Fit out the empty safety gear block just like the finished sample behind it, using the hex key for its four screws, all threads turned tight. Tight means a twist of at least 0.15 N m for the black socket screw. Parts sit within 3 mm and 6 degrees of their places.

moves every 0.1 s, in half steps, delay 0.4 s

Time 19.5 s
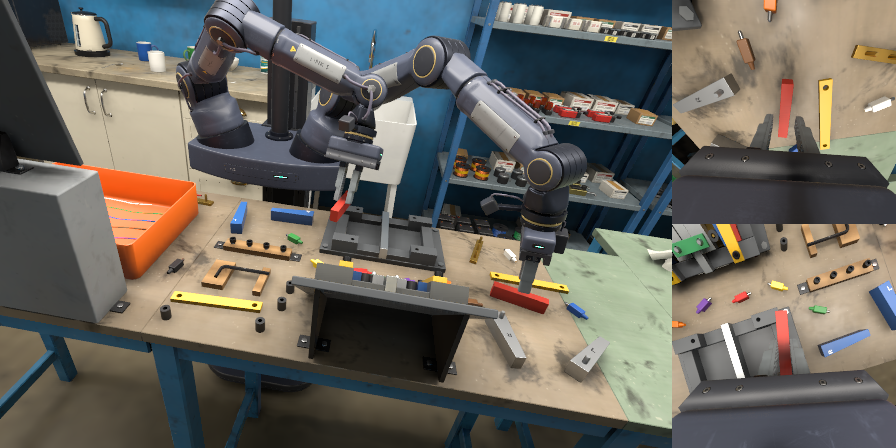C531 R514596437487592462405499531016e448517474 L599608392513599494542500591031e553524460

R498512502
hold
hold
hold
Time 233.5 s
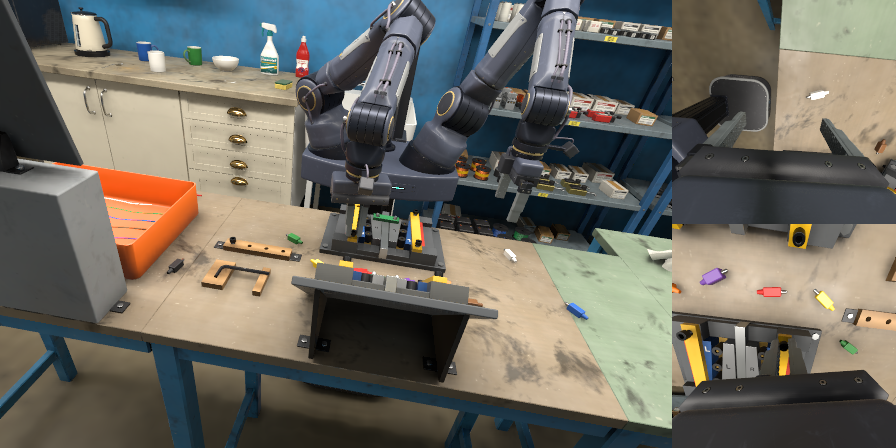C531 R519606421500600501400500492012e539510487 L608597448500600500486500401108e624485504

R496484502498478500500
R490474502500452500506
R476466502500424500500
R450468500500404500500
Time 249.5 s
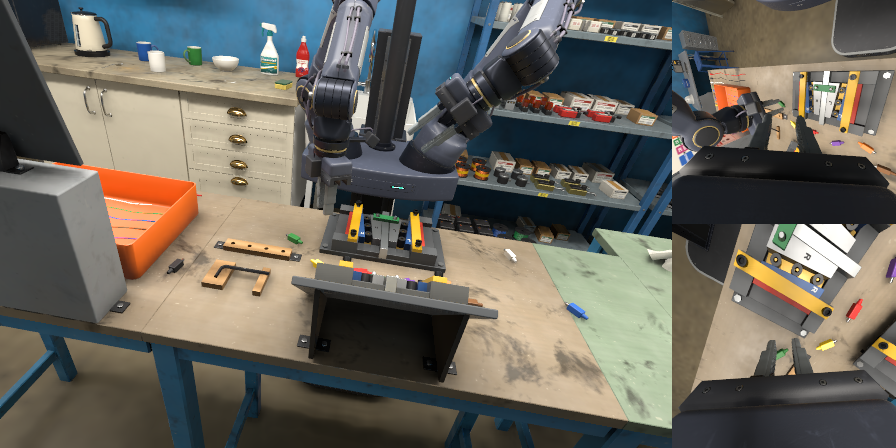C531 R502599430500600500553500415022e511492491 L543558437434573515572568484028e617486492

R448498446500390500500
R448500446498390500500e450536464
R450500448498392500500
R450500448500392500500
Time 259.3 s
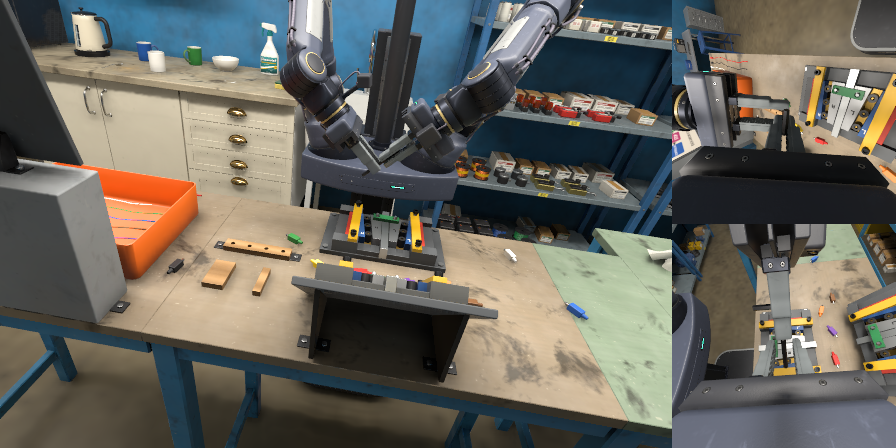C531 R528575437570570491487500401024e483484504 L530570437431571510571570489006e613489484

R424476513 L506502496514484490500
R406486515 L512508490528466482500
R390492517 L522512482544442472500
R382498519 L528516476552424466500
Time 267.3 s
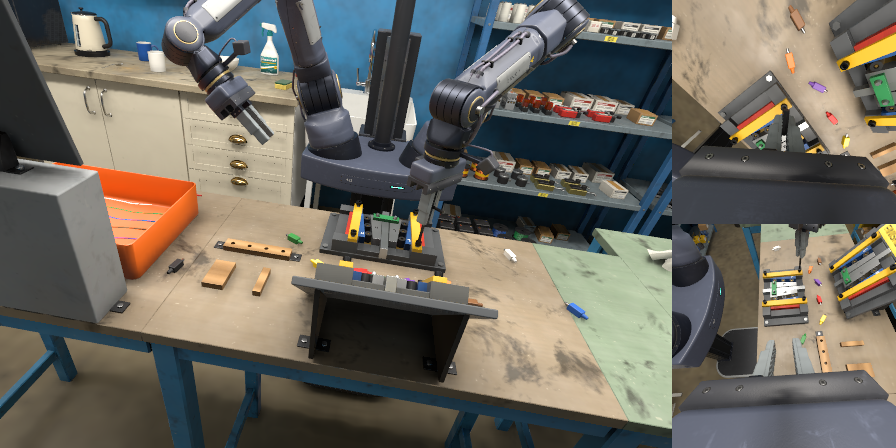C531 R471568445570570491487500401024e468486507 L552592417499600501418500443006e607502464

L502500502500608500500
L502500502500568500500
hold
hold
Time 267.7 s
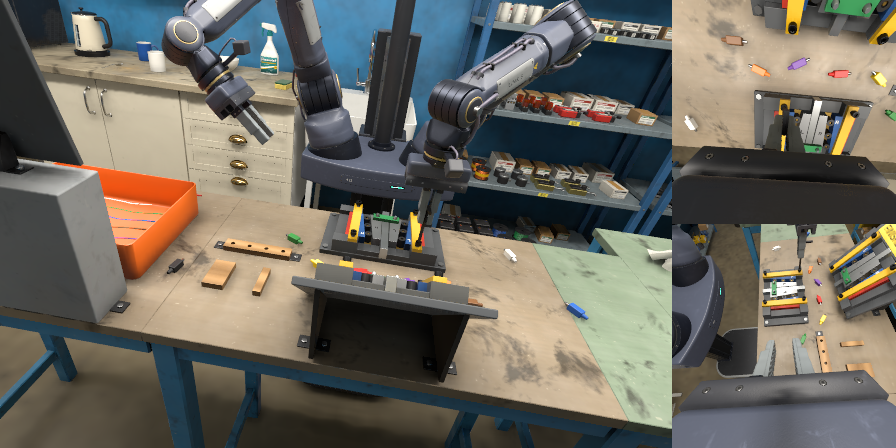C531 R471568445570570491487500401024e468486507 L553592417500600501403500523006e611506461

L500500504
L500498504
L500490504500492500500
L500484502500478500500
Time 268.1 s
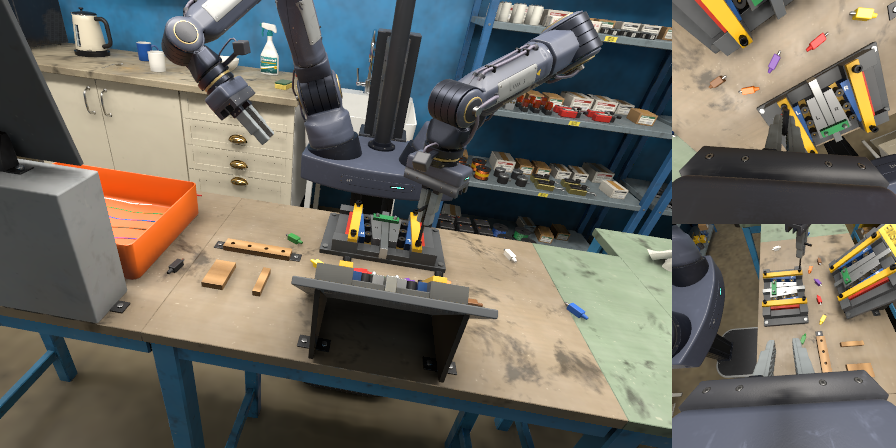C531 R471568445570570491487500401024e468487507 L553592417501600501427500568006e614509459

L500486502502444500500
L502494502500408500500
L500498502500390500500
L500498502500386500500
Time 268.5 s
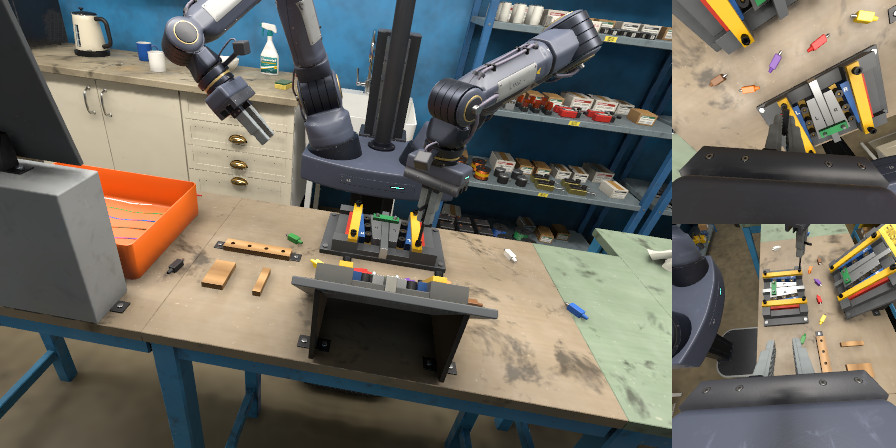C531 R471568445570570491487500401024e468487507 L553591417501600501424500565006e614509459

L500498500500386500500
L502498502500386500500
L500498502500386500500
L500498502500386500500
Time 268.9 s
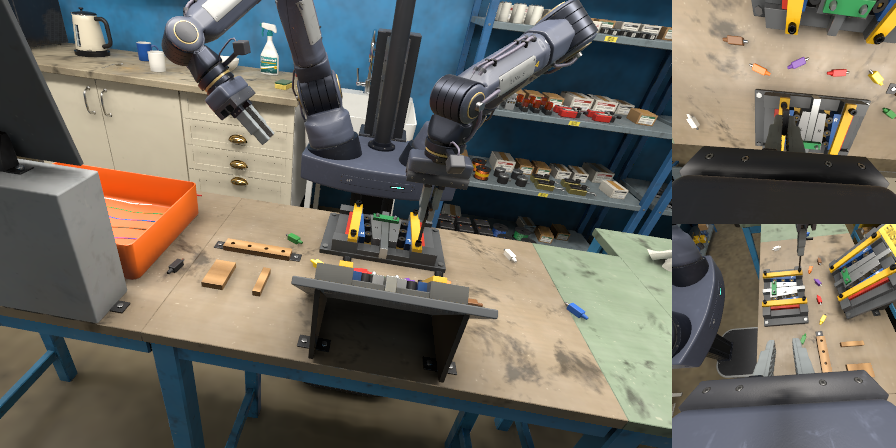C531 R471568445570570491487500401024e468487507 L553590417500600502400500502006e611505462

L502500502500386498500
L502498502500388498500
L502498502500386500500
L502500502500388500500
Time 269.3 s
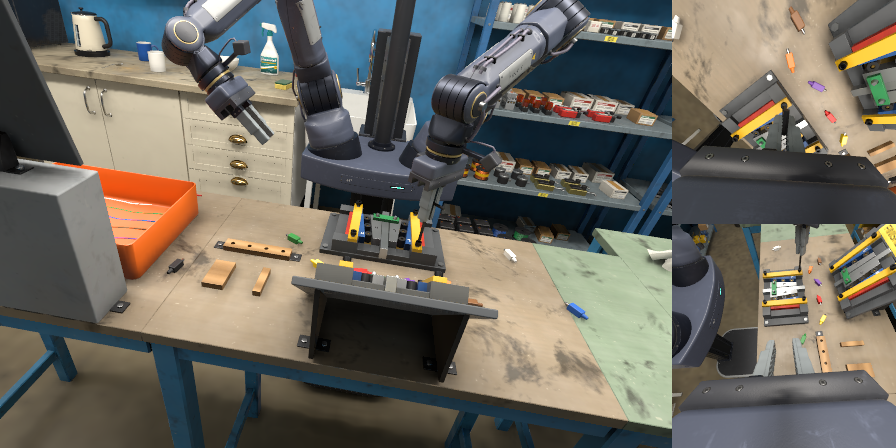C531 R471568445570570491487500401024e468487507 L552590417499600501432500426006e607501465

L502500502500386500500
L500498502500384500500e480490508
L500498502500386500500
L502500500500386500500
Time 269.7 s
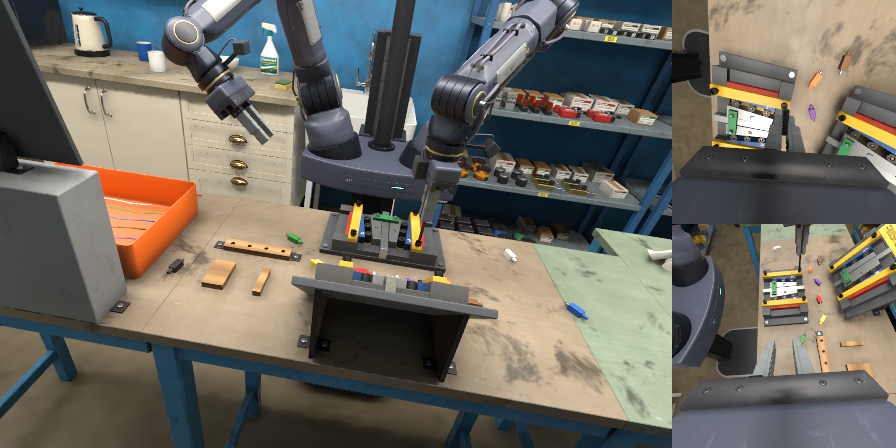C531 R471568445570570491487500401024e468487507 L553590417499600500510500400006e602497468

L502498502500386500500
L502498502500384500500
L502498502500384500500
L502500502500386500500
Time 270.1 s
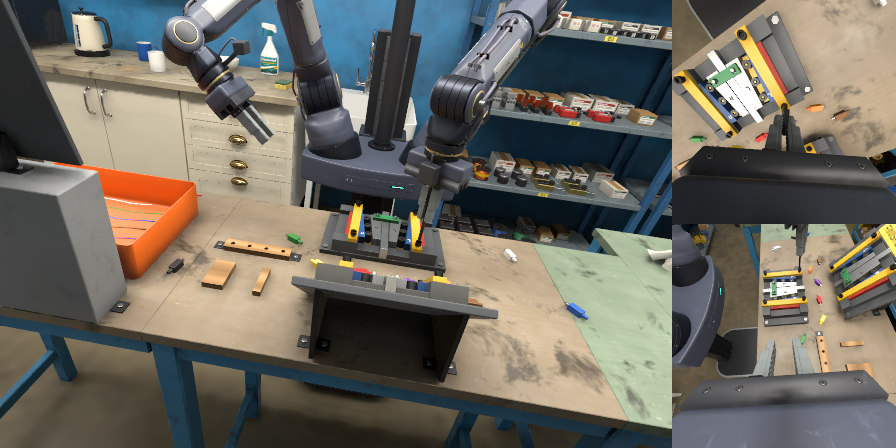C531 R471568445570570491487500401024e468486507 L553591417500600499587500450006e595494471

L502500502500388500500
L502498502500386500500
L500498502500388500500
L500500502500388500500
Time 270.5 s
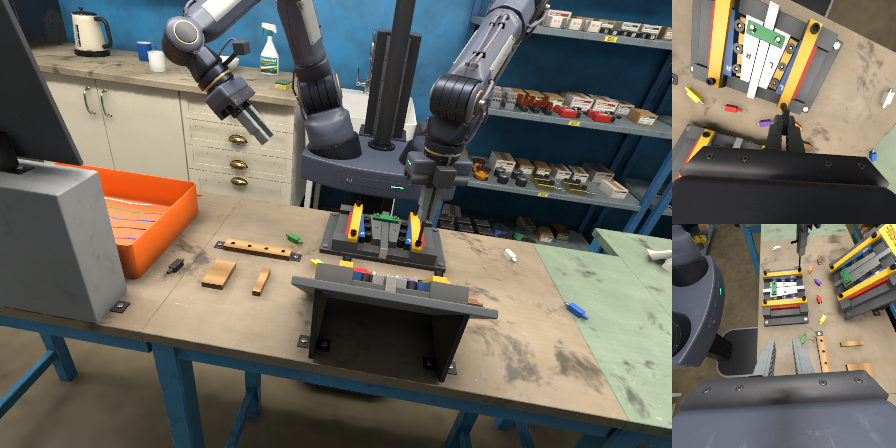C531 R471568445570570491487500401024e468486507 L553590417501600499597500523006e591492474

L502500502498386500500
L502498502498388500500
L502498502500388500500
L502498502500388500500
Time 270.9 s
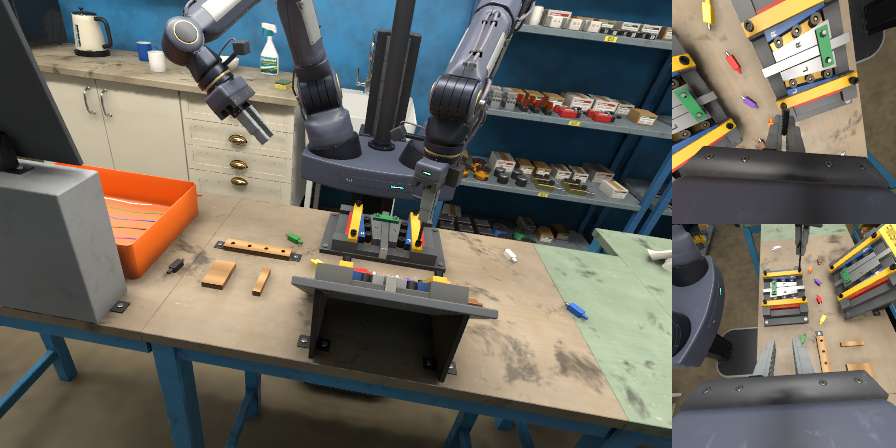C531 R471568445570570491487500401024e468486507 L553591417501600500548499588006e584491476

L502500502500402500500
L500500502500422500500
L502498502500446500500
L502498502500470500500
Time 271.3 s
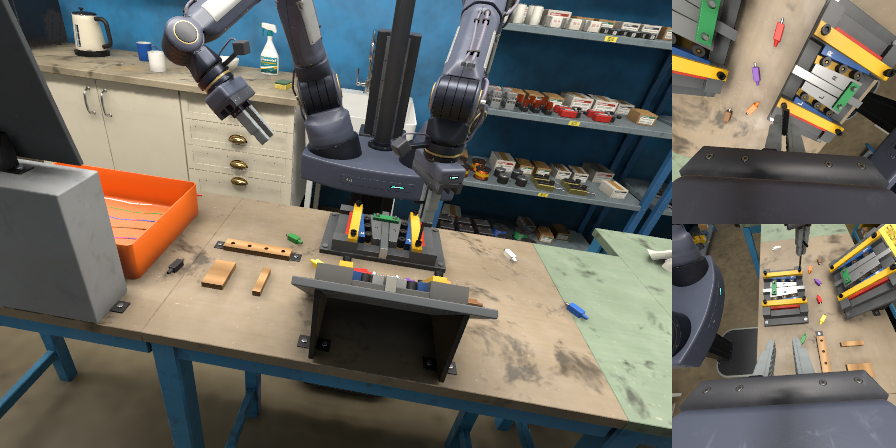C531 R471568445570570491487500401024e468486507 L553591417501600501465500594006e576491479

L502500502
L502502502
L502504502
L502506502
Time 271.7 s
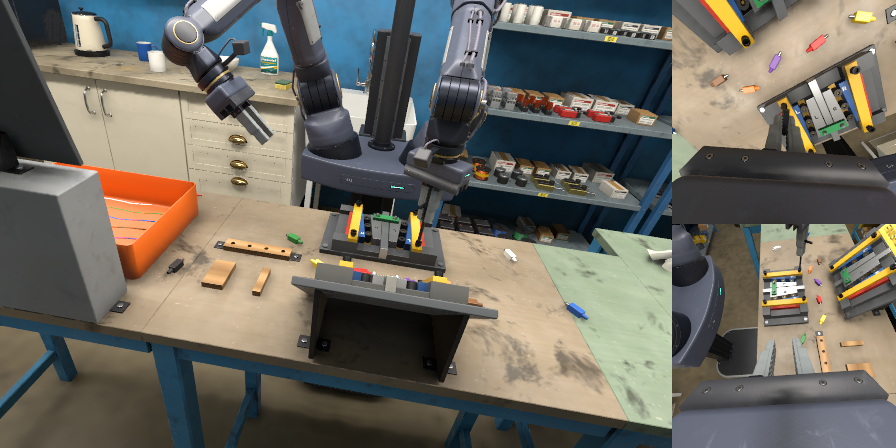C531 R471568445570570491487500401024e468486507 L553591417501600501424500565006e570491481

hold
hold
hold
L502500502500546500500
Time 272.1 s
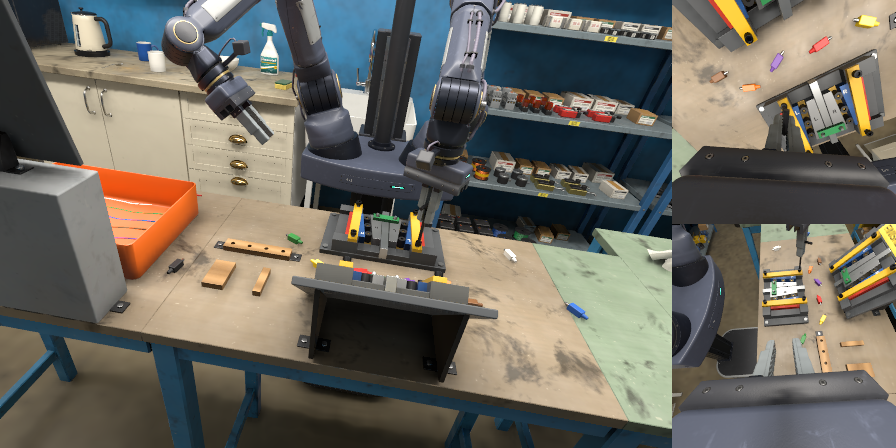C531 R471568445570570491487500401024e468486507 L553592417501600501422500563006e570492481

L502502502500594500500
L502502502500612502500
L502502502500614502500
L500500502500614502500
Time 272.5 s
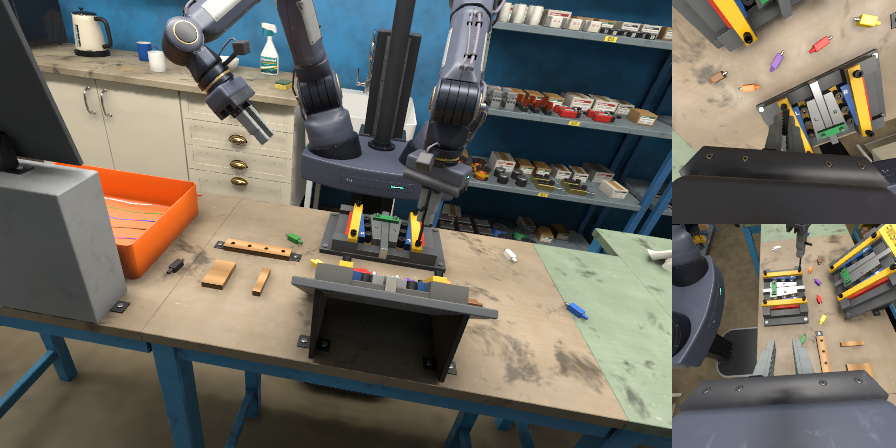C531 R471568445570570491487500401024e468486507 L553592417501600501425500566006e569492480

L500500502500614500500
L500500502500612500500
L500500502500612502500
L502500502502612502500
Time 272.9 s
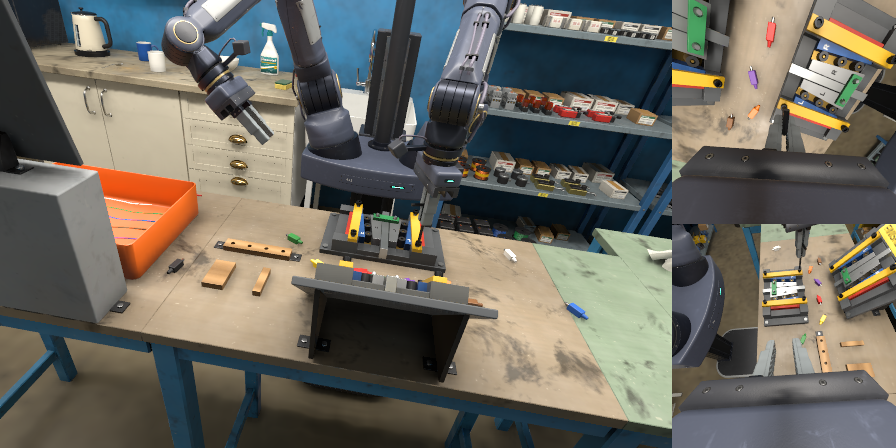C531 R471568445570570491487500401024e468486507 L553592417502600500498500600006e576491478

L500500504502612500500
L500500504500616500500
L500500504500614500500
L502500504502614500500
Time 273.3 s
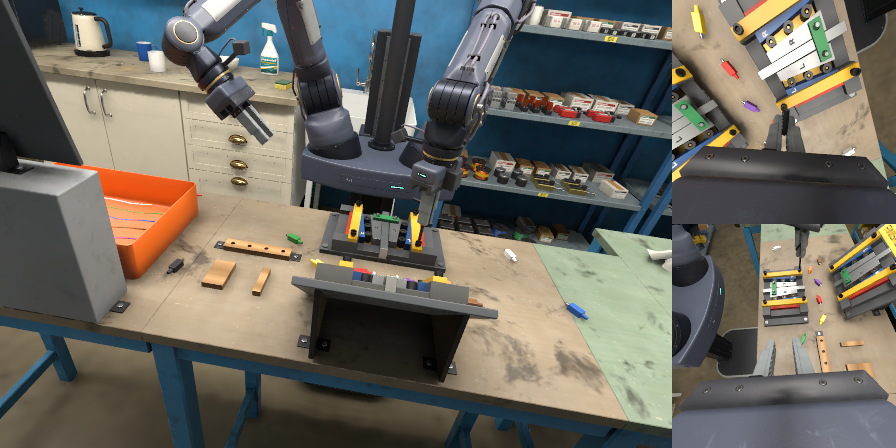C531 R471568445570570491487500401024e468486507 L553592417501600499580500561006e586492475

L502500504502612500500
L502500504502614500500
L502500504502614500500
L502500504502614500500
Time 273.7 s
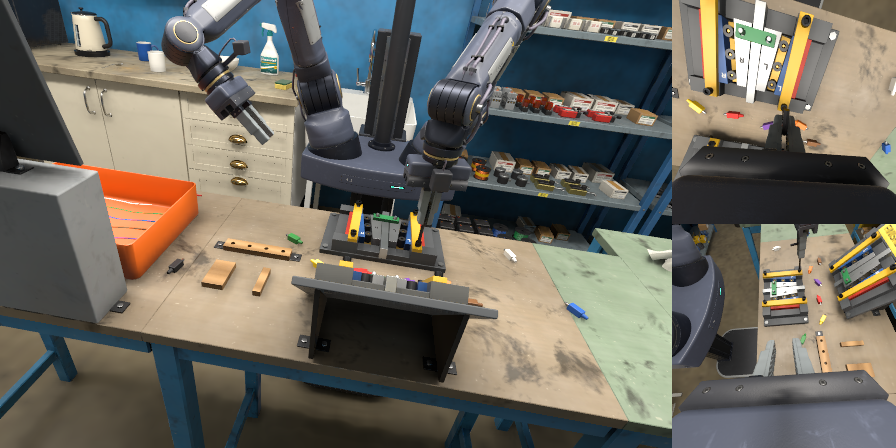C531 R471568445570570491487500401024e468486507 L552592417500600498600499490006e591493473

L502500504500612500500
L502500504500614500500e530522480
L502500504500614500500
L502500504500612500500
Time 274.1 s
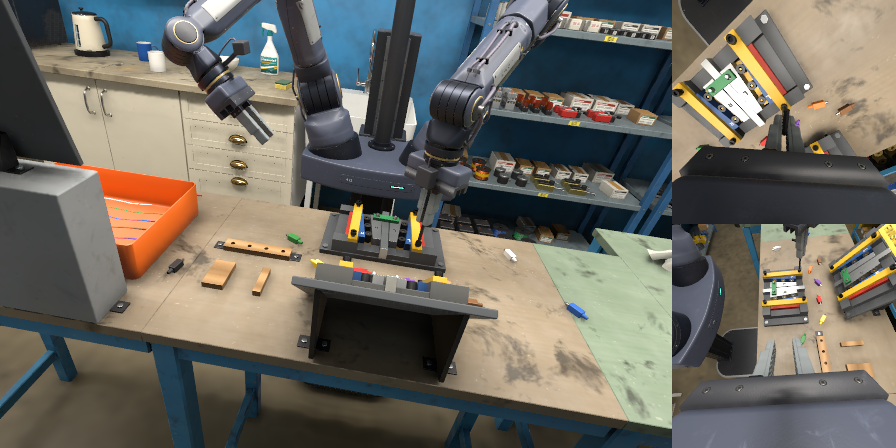C531 R471568445570570491487500401024e468486507 L552592417499600499559500419006e597495470

L502500504500612500500
L502500502500616500500
L502500502500616500500
L502500502500612500500
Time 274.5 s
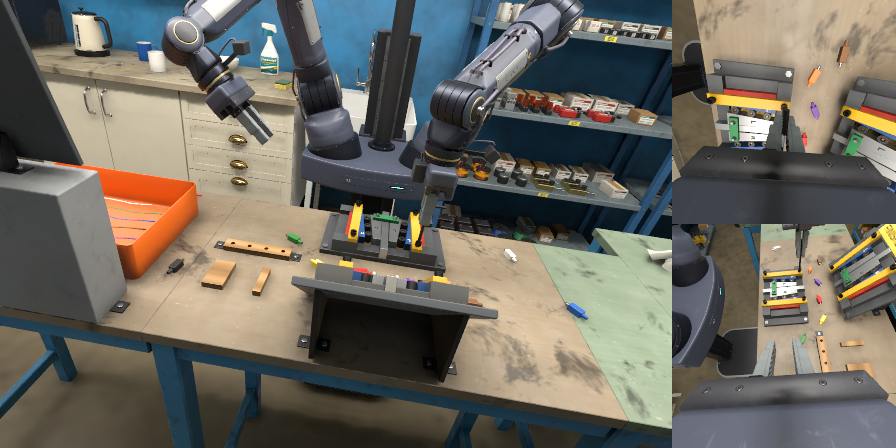C531 R471568445570570491487500401024e468487507 L552592417498600500469499405006e605500466

L502500502500612500500
L502500502500612500500
L502500502500612500500
L502500502500612500500
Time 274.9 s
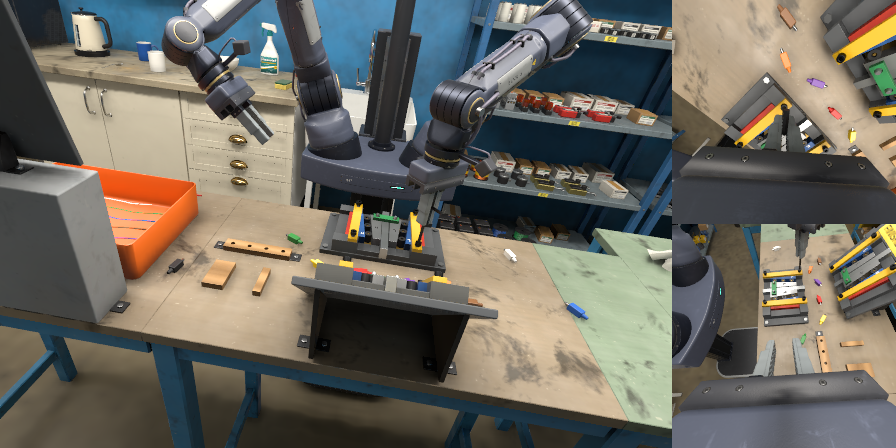C531 R471568445570570491487500401024e468487507 L553592417499600501412500453006e608503463

L502500504500604500500
L502500504500568500500
L500500504500526500500
hold
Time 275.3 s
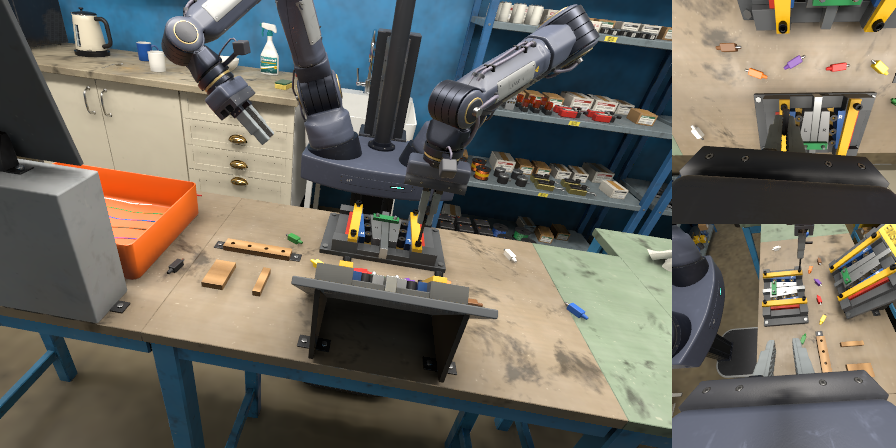C531 R471568445570570491487500401024e468487507 L553592417501600501410500543006e613508460

hold
L500492502502492500500
L500484502502478500500
L500484502500442500500
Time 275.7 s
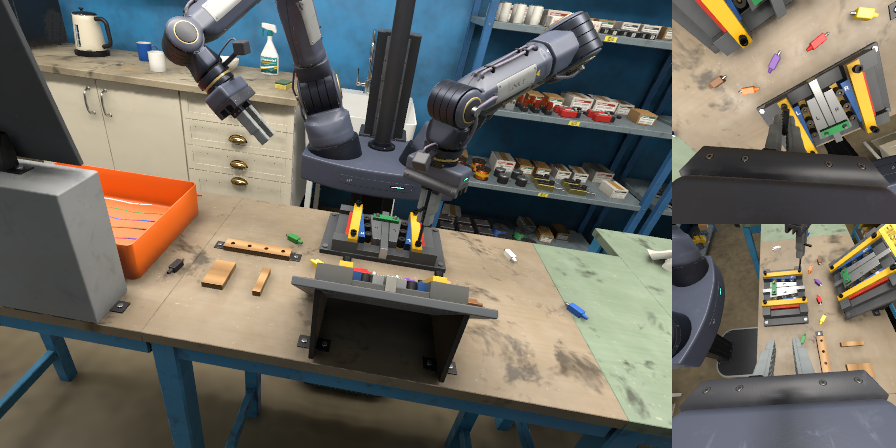C531 R471568445570570491487500401024e468487507 L553592417501600500427501568006e614509459

L502492502500406500500
L502498502500390500500
L500500502500386500500e488484510
L500498502498386500500
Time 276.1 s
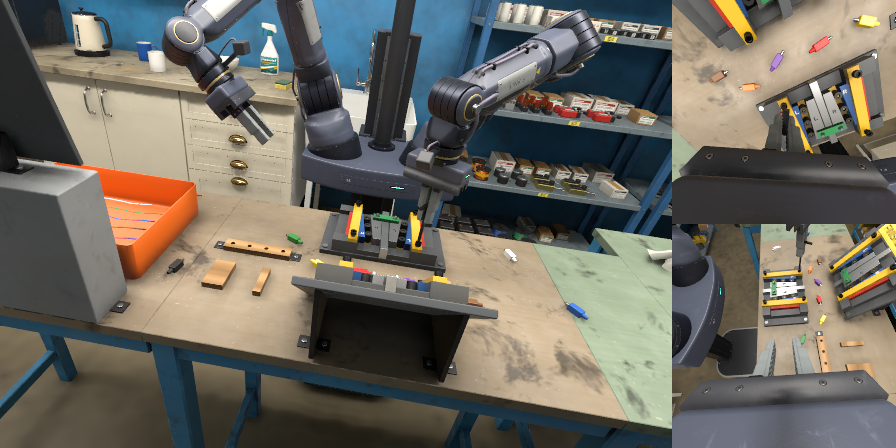C531 R471568445570570491487500401024e468487507 L552591417501600501419500558006e613509459

L502498500500388500500
L500498502500386500500
L500498502500386500500
L500498502500386500500
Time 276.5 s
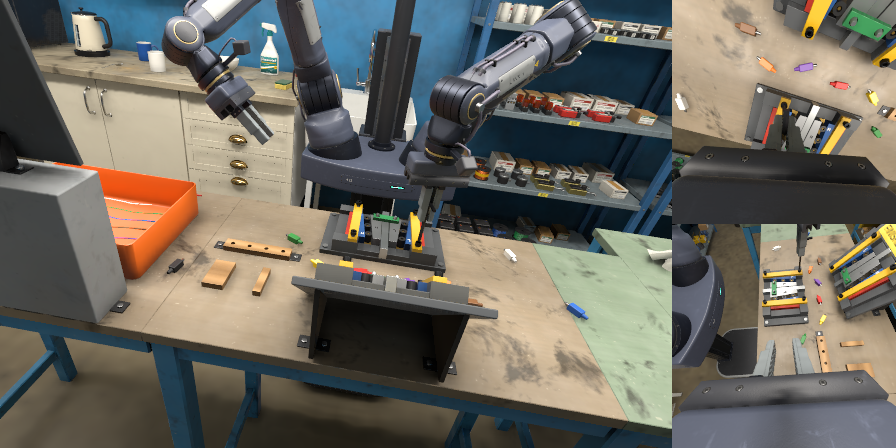C531 R471568445570570491487500401024e468486507 L552591417500600502402500481006e610505462

L502500502500388500500
L502500502500384500500
L502498502500388500500
L502498500500386500500
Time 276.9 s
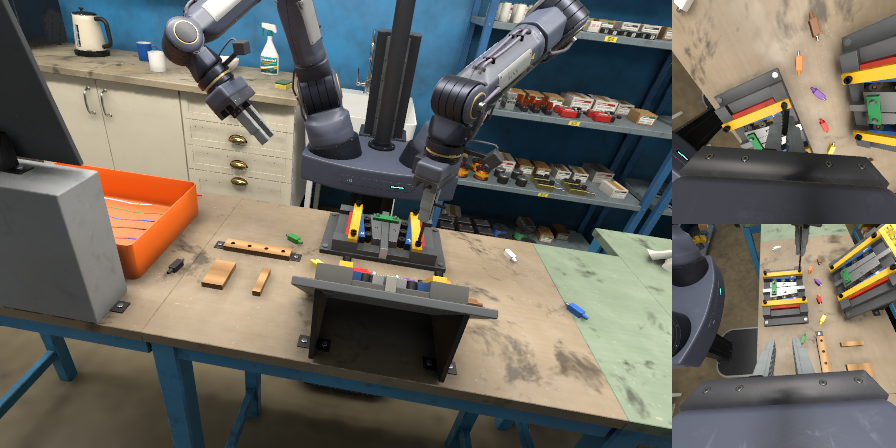C531 R471568445570570491487500401024e468486507 L552590417499600501449500414006e606500465

L500498500500384500500
L500498502500384500500
L502498502500388500500
L502500502500386500500
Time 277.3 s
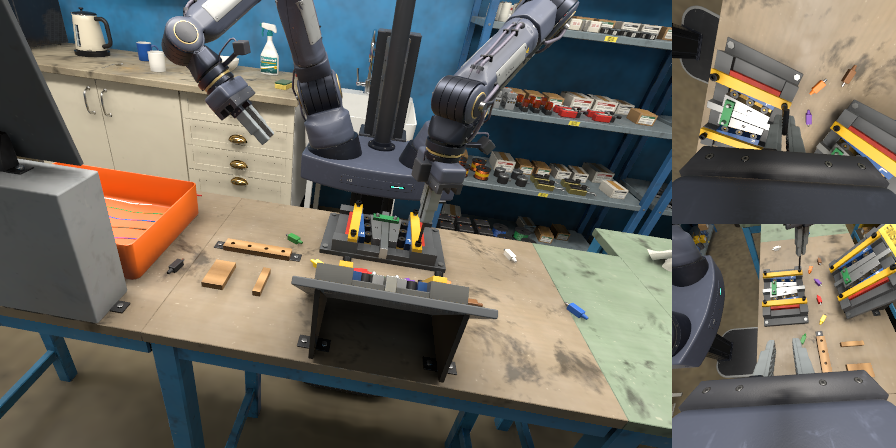C531 R471568445570570491487500401024e468486507 L553591417499600499540500408006e600496469

L502500502500386500500
L502498502500386500500
L502498502500386500500
L502498502500384500500
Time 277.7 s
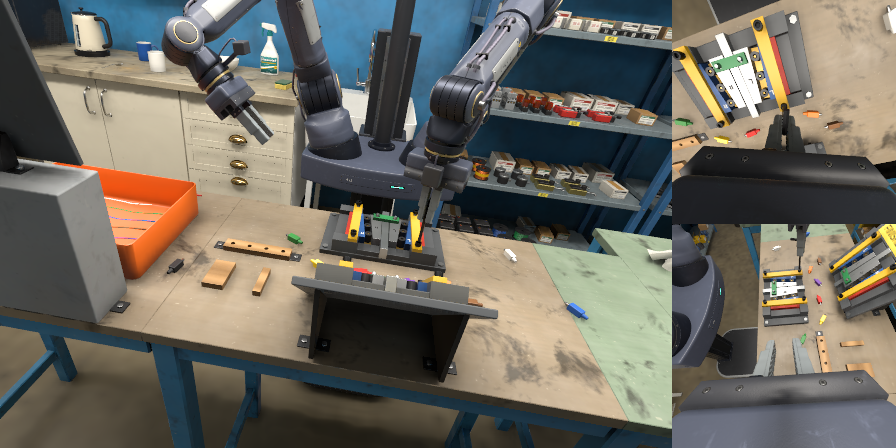C531 R471568445570570491487500401024e468486507 L553591417500600498592500460006e595494471

L502500502500388500500e474498506
L500500502500388500500
L502500502500386500500
L502498502500384500500
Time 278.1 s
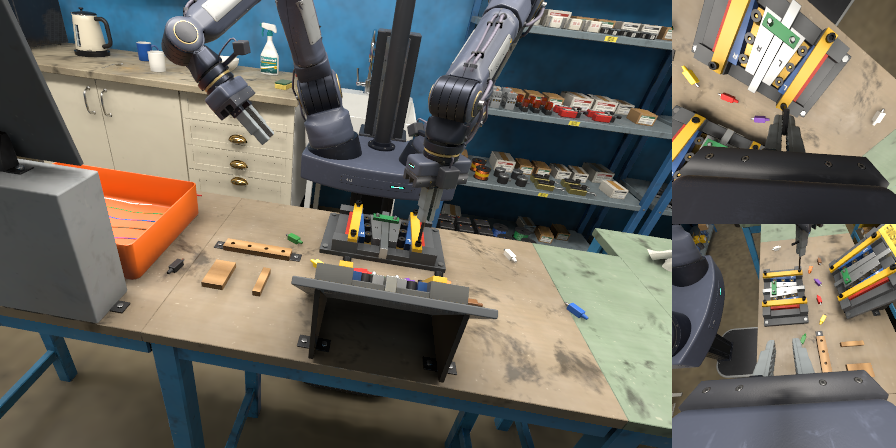C531 R471568445570570491487500401024e468486507 L553591417501600499585499552006e587492475

L502498502500386500500
L500500502498388500500
L500500502498388500500
L502498504500404500500
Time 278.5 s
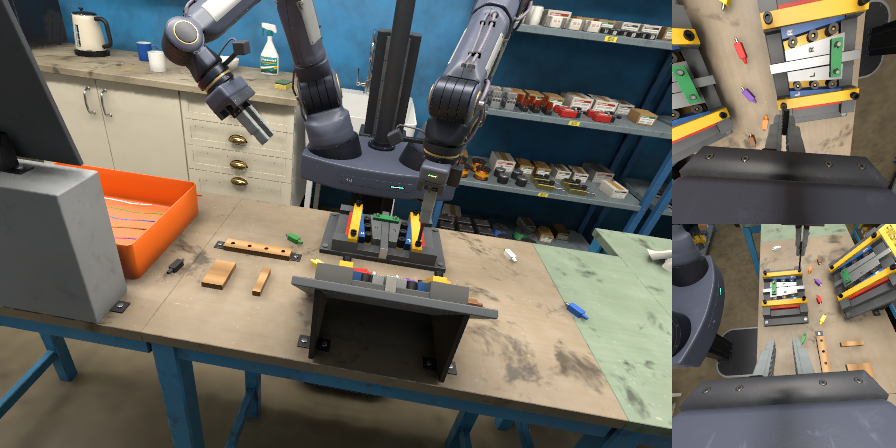C531 R471568445570570491487500401024e468486507 L553591417502600500527499596006e582491476

L502498502500420500500
L502498502500448500500
L502500502500472500500
L502500502500488500500
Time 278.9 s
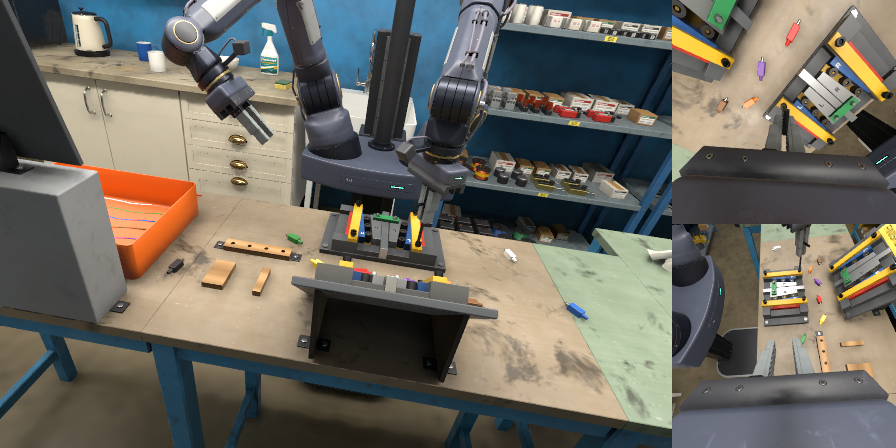C531 R471568445570570491487500401024e468486507 L553591417501600501448500586006e575491479

L502502502
L502504502
L502506502
hold
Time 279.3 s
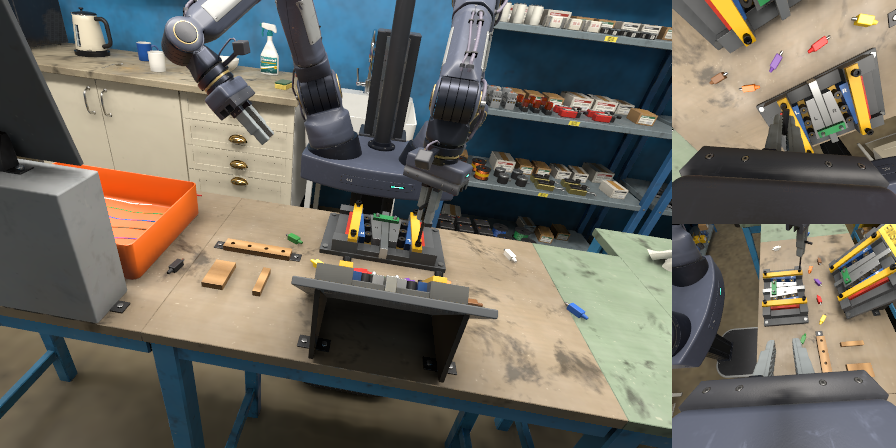C531 R471568445570570491487500401024e468486507 L553591417501600501423500563006e571491481

hold
hold
L502500502500546502500
L502502502500594502500
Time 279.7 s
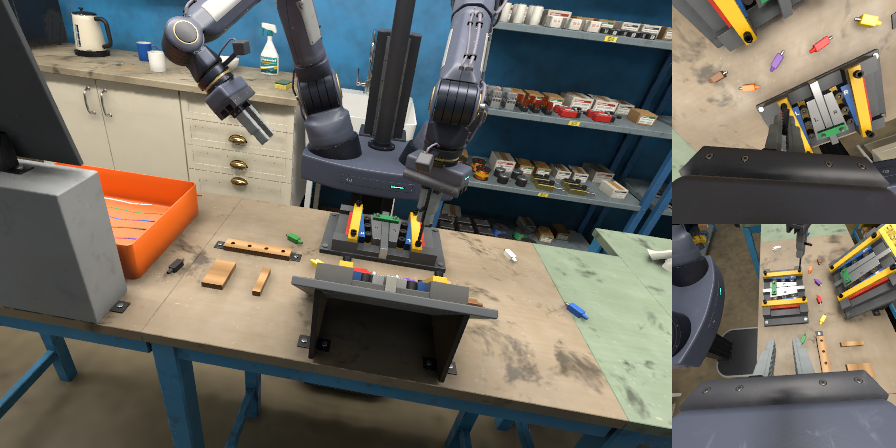C531 R471568445570570491487500401024e468486507 L553592417501600502422500563006e570492480

L500502502500614500500
L500500502500614500500
L500500502500614502500
L502500502500614502500
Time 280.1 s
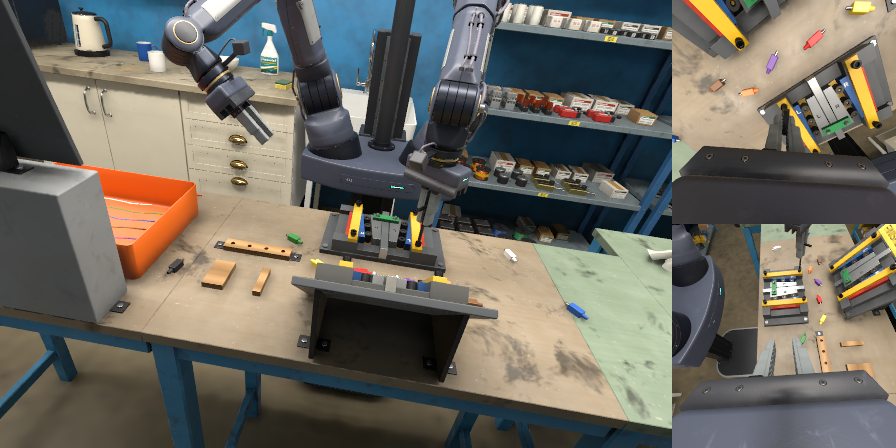C531 R471568445570570491487500401024e468486507 L553592417501600501439500579006e571492480

L500500502500612502500
L500500502502614500500
L500500502502612500500
L500500504502612502500
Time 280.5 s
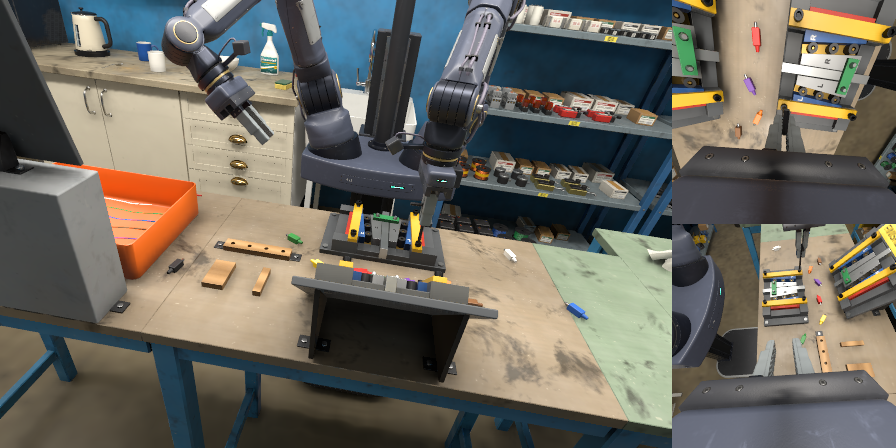C531 R471568445570570491487500401024e468486507 L553593417502600500518500598006e579491477

L500500504500612502500
L500500504500612500500
L500500504502614500500
L502500504502614500500
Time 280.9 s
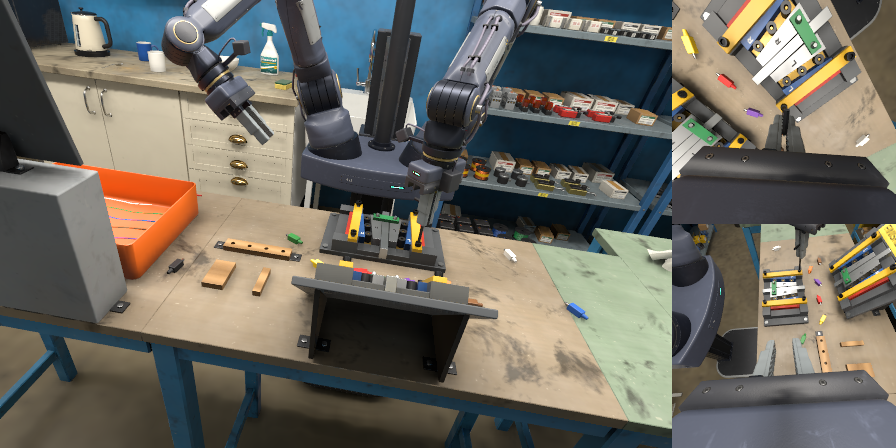C531 R471568445570570491487500401024e468486507 L553593416501600499586499551006e586492474

L502500504502612500500
L502500504502616500500
L502500504502614500500e532520480
L502502504500612500500
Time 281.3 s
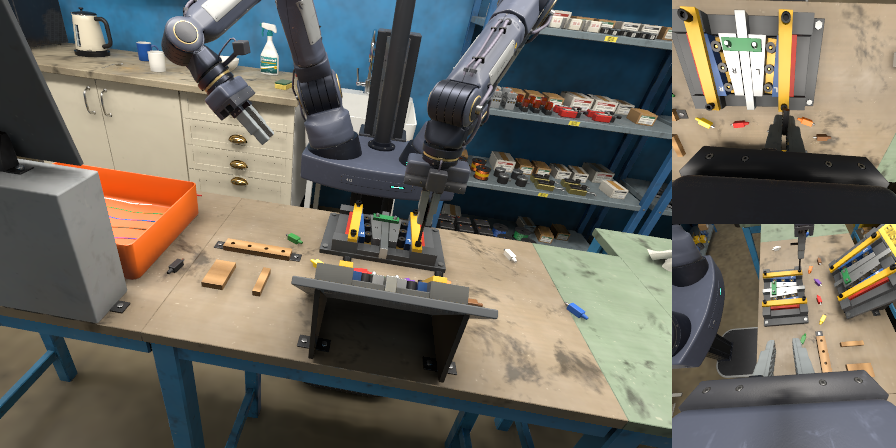C531 R471568445570570491487500401024e468486507 L552593416500600498595499470006e593494472

L502502504500614500500
L502502504500614500500
L502502504502612500500
L502502504502616500500
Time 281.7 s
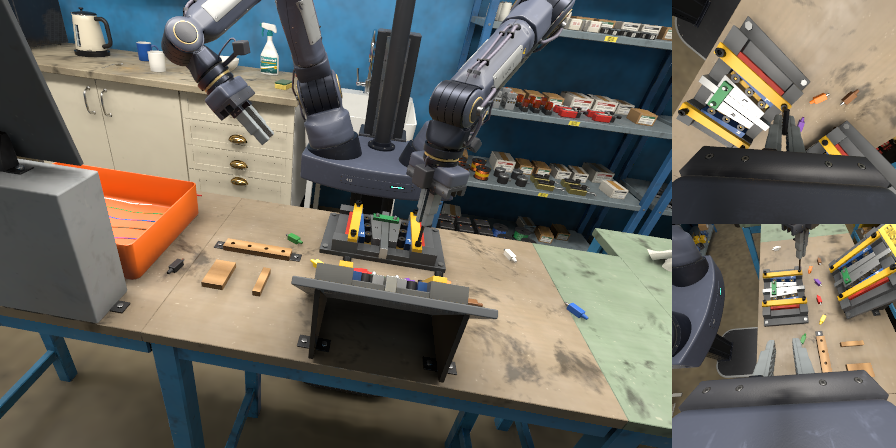C531 R471568445570570491487500401024e468486507 L552593417499600499541500409006e599496468

L502502504500614500500
L502502504500614500500
L502502502500612500500
L502502502502612500500
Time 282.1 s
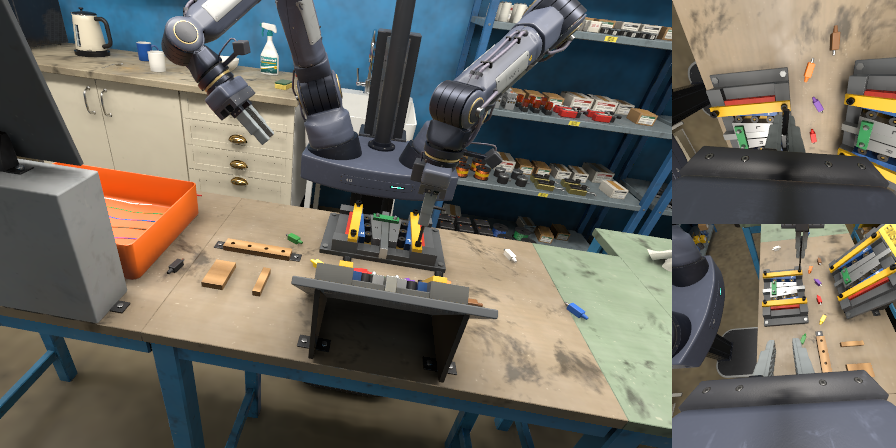C531 R471568445570570491487500401024e468487507 L552593417499600500459500409006e605500465

L502502502502612500500
L502502502500614500500
L502502504500616502500
L502502504500606502500e520528484
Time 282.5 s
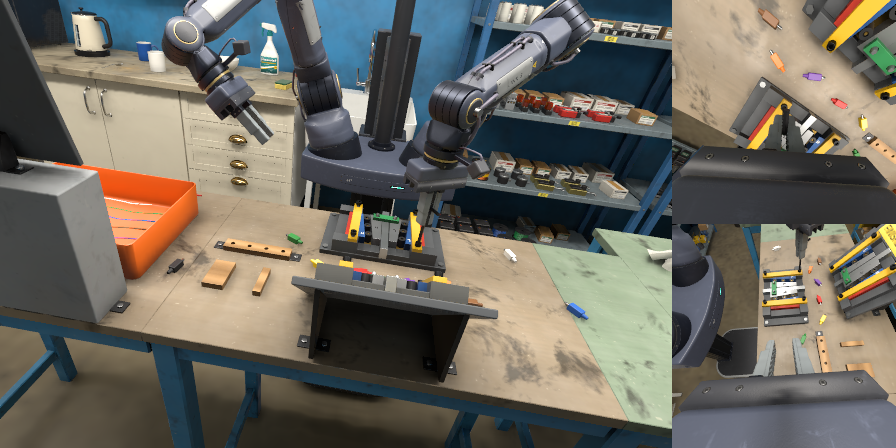C531 R471568445570570491487500401024e468487507 L552593417500600501404500472006e609504462

L500502502500568500500
hold
hold
hold
